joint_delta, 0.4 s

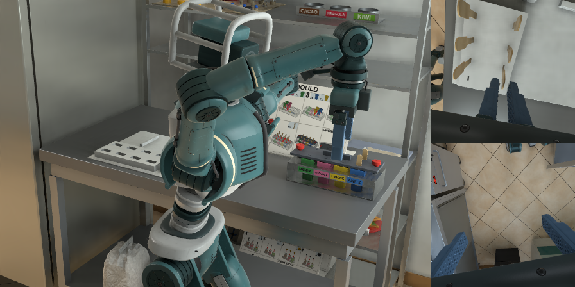R joints -16 141 43 82 -41 108 -153, 387 -294 492, 0 0 -100, 0 100 0, 110. L joints 112 80 74 111 88 83 -21, -213 497 130, 0 0 -100, 17 99 0, 14. Torso joints 420. Base. Camera 520 -1452 930, -30 88 -36, 94 33 2

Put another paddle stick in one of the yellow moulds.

L521508531495519450496500
